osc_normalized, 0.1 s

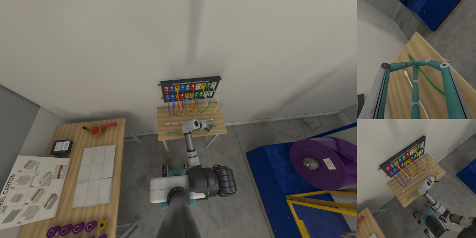R 473 -361 55, 18 -71 -68, -16 66 -73, 4, tips 0 -12 200, 7 -1 196, -6 -1 196. Base. Camera 43 -10 1136, 45 -4 -89, -9 -100 0

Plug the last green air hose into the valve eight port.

[0.005, 0.016, 0.030, 0.000, -0.012, 0.112, 0.89, 0.000, 0.000, 0.000, 0.000, 0.000, 0.000, 0.000, 0.000, 0.000, 0.000, 0.000, 0.000]
